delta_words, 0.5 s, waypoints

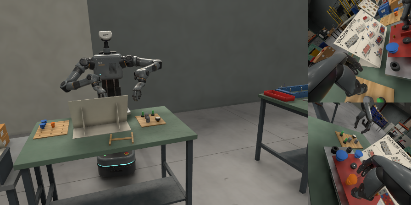R -461 541 1888, 0 100 -1, 78 -1 -63, 45, tips 17 15 124, 26 76 125, 6 77 125, -13 41 62. L -156 509 1810, 0 100 -1, 46 1 89, 38, tips 17 -20 124, 26 -74 125, 6 -74 125, -13 -41 66. Base. Camera 692, -1 29 96, 100 4 0

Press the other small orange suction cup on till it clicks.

R left 160 down 24 near 97 cw 15 open 2t500500500i500502500m500501500r500500505 L left 1 close 1t500500500i500500500m500500500r500500500
